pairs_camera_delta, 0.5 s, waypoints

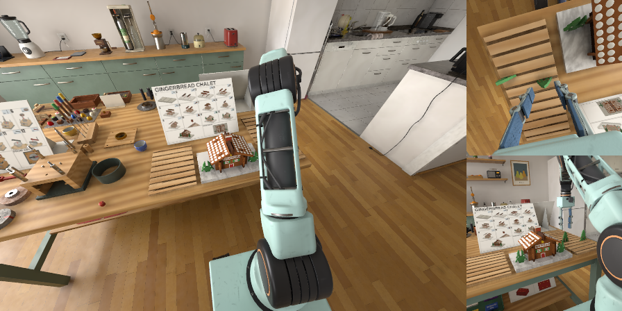R 175 -160 797, 0 70 72, -95 21 -21, 52. Base. Camera 1387, 0 -70 -72

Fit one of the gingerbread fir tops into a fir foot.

position x=+1 y=+42 z=+43 | base forward=+0 left=+0 turn_left=+0.0
